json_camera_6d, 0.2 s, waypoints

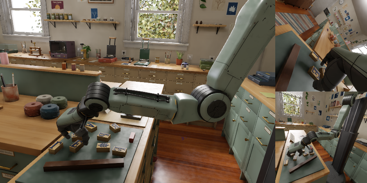R -238 181 673, 0 79 62, -94 -22 27, 39, tips 20 14 148, 20 93 150, 8 52 86, -14 48 77. Base. Camera 1305, 4 -95 -31
{"arm": {"position": [-0.238, 0.181, 0.673], "rotation": [-0.347, 0.580, -0.737, -0.938, -0.217, 0.270], "gripper": 0.039, "thumb": [0.020, 0.014, 0.148], "index": [0.020, 0.093, 0.150], "middle": [0.008, 0.052, 0.086], "ring": [-0.014, 0.048, 0.077]}, "base": [0.000, 0.000, 0.000]}

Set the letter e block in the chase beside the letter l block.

{"arm": {"position": [-0.236, 0.170, 0.670], "rotation": [-0.146, 0.569, -0.809, -0.988, -0.126, 0.090], "gripper": 0.048, "thumb": [0.020, 0.010, 0.148], "index": [0.020, 0.102, 0.150], "middle": [0.008, 0.053, 0.089], "ring": [-0.014, 0.048, 0.079]}, "base": [0.000, 0.000, 0.000]}
